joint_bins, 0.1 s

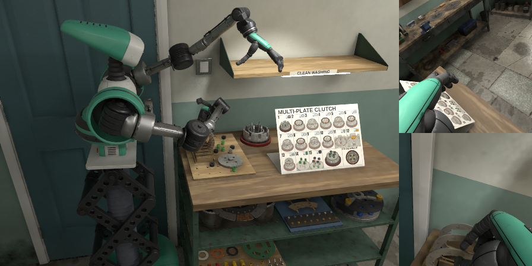R joints 70 -3 -75 64 105 -60 -28, 384 241 130, -41 19 -89, 7 98 18, 3, tips 16 34 124, 16 60 126, 7 43 75, -10 40 66, -22 39 60. L joints 112 -5 -52 38 74 -91 25, 564 -86 493, -19 -22 -96, -91 41 9, 96, tips 15 34 109, 21 -127 110, 4 -128 111, -13 -128 107, -29 -121 88. Torso joints 314. Base. Camera 143 -1204 801, 15 88 -44, 99 -17 0

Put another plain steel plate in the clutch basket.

128 128 128 128 128 128 128 0 128 130 128 128 125 128 128 128 128 128 128 128 128 128 128 128 128 128 128 128 128 128 255 128 128 128 128 128 128 128 128 128 128 128 128 128 128 128 128 128 128 128
